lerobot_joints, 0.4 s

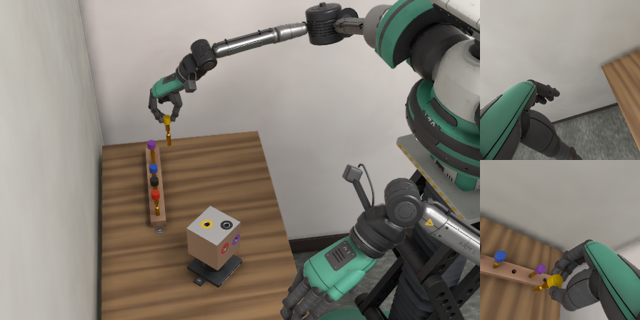R joints 28 66 -31 80 48 -54 36, 525 -530 1013, 1 0 -100, 90 -44 1, 13, tips 14 31 124, 24 60 126, 6 58 125, -10 43 56, -22 41 51. L joints 60 66 -39 113 63 -88 40, 486 294 1241, 0 -1 -100, -100 -5 1, 96, tips 15 12 123, 21 -106 124, 4 -106 125, -13 -107 122, -28 -104 102. Torso joints 419. Base. Camera 819 812 2076, -26 -70 -67, -94 35 1
{"right_j1.pos": 28.5, "right_j2.pos": 65.9, "right_j3.pos": -30.5, "right_j4.pos": 79.6, "right_j5.pos": 48.0, "right_j6.pos": -54.2, "right_j7.pos": 36.2, "right_grip.pos": 14, "right_thumb_x.pos": 14.4, "right_thumb_y.pos": 31.1, "right_thumb_z.pos": 124.1, "right_index_x.pos": 23.6, "right_index_y.pos": 60.0, "right_index_z.pos": 125.6, "right_middle_x.pos": 5.6, "right_middle_y.pos": 58.4, "right_middle_z.pos": 124.7, "right_ring_x.pos": -10.1, "right_ring_y.pos": 43.2, "right_ring_z.pos": 55.6, "right_little_x.pos": -22.0, "right_little_y.pos": 41.4, "right_little_z.pos": 50.9, "left_j1.pos": 59.8, "left_j2.pos": 65.9, "left_j3.pos": -38.8, "left_j4.pos": 113.5, "left_j5.pos": 62.9, "left_j6.pos": -87.7, "left_j7.pos": 39.5, "left_grip.pos": 100, "left_thumb_x.pos": 15.1, "left_thumb_y.pos": 12.0, "left_thumb_z.pos": 123.1, "left_index_x.pos": 21.1, "left_index_y.pos": -105.6, "left_index_z.pos": 124.2, "left_middle_x.pos": 4.0, "left_middle_y.pos": -106.2, "left_middle_z.pos": 125.3, "left_ring_x.pos": -12.5, "left_ring_y.pos": -106.9, "left_ring_z.pos": 121.5, "left_little_x.pos": -28.1, "left_little_y.pos": -104.4, "left_little_z.pos": 102.2, "t1.pos": 419.1, "forward.pos": 0.0, "left.pos": 0.0, "turn_left.pos": 0.0}

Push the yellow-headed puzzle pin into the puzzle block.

{"right_j1.pos": 26.4, "right_j2.pos": 69.5, "right_j3.pos": -29.8, "right_j4.pos": 94.5, "right_j5.pos": 55.8, "right_j6.pos": -55.0, "right_j7.pos": 27.6, "right_grip.pos": 0, "right_thumb_x.pos": 16.7, "right_thumb_y.pos": 49.8, "right_thumb_z.pos": 118.1, "right_index_x.pos": 21.6, "right_index_y.pos": 48.8, "right_index_z.pos": 121.5, "right_middle_x.pos": 5.3, "right_middle_y.pos": 51.4, "right_middle_z.pos": 121.6, "right_ring_x.pos": -10.4, "right_ring_y.pos": 42.8, "right_ring_z.pos": 55.6, "right_little_x.pos": -21.4, "right_little_y.pos": 40.9, "right_little_z.pos": 51.2, "left_j1.pos": 59.8, "left_j2.pos": 65.9, "left_j3.pos": -38.8, "left_j4.pos": 113.5, "left_j5.pos": 62.9, "left_j6.pos": -87.7, "left_j7.pos": 39.6, "left_grip.pos": 100, "left_thumb_x.pos": 15.1, "left_thumb_y.pos": 12.0, "left_thumb_z.pos": 123.1, "left_index_x.pos": 21.1, "left_index_y.pos": -105.6, "left_index_z.pos": 124.2, "left_middle_x.pos": 4.0, "left_middle_y.pos": -106.2, "left_middle_z.pos": 125.3, "left_ring_x.pos": -12.5, "left_ring_y.pos": -106.9, "left_ring_z.pos": 121.5, "left_little_x.pos": -28.1, "left_little_y.pos": -104.4, "left_little_z.pos": 102.2, "t1.pos": 419.1, "forward.pos": 0.1, "left.pos": 0.0, "turn_left.pos": 0.0}
